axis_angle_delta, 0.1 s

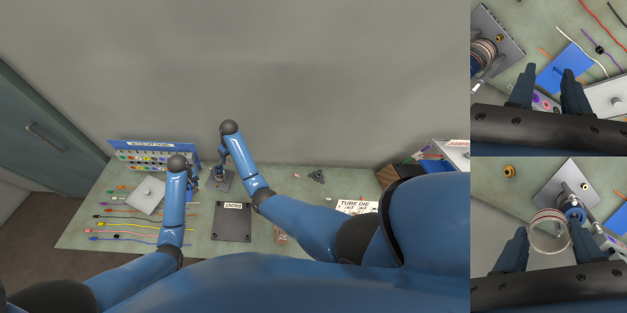R 582 -70 228, 5 3 -100, -46 89 0, 57. L 481 134 189, 9 -1 -100, -28 96 -4, 36. Base. Camera 102 -14 902, 58 -11 -81, -19 -98 0

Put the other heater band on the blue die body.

right position: 0.2 4.1 -0.9; rotation: -0.16 0.04 0.99 3.0; gripper: 4.5
left position: 0.0 0.0 0.0
base: 0.0 0.0 0.0
